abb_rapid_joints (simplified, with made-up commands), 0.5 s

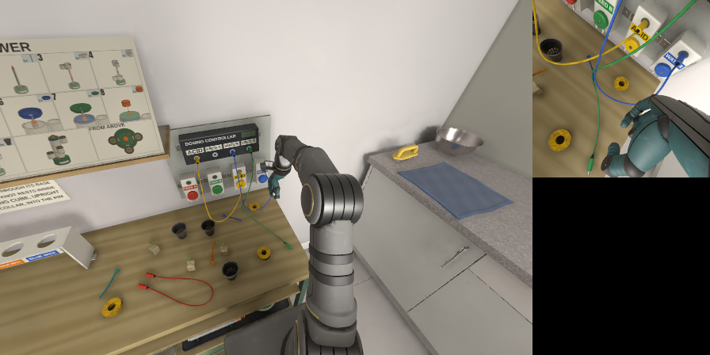R joints 24 30 13 80 1 68 -6, 496 -76 208, -54 17 -83, 84 -3 -55, 15, tips 14 20 91, 15 59 91, 5 37 62. Torso joints 582. Base. Head -20 40. Camera 20 129 744, 72 -26 -64, -34 -94 0
MoveAbsJ [24.2,30.1,13.0,80.3,1.3,67.6,-6.3], v10, fine, tool0;
g_MoveTo 15.3;
Set_thumb [14.2,19.9,90.7];
Set_index [14.5,58.9,91.4];
Set_middle [5.2,36.6,62.1];
Set_torso [581.8];
Set_base [0.0,0.0,0.0];
Set_head [-20.0,40.0];

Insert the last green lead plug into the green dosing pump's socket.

MoveAbsJ [32.2,33.9,21.0,85.6,2.2,67.7,-44.5], v100, fine, tool0;
g_MoveTo 16.0;
Set_thumb [13.7,19.1,90.4];
Set_index [14.5,59.6,91.3];
Set_middle [5.2,37.1,61.5];
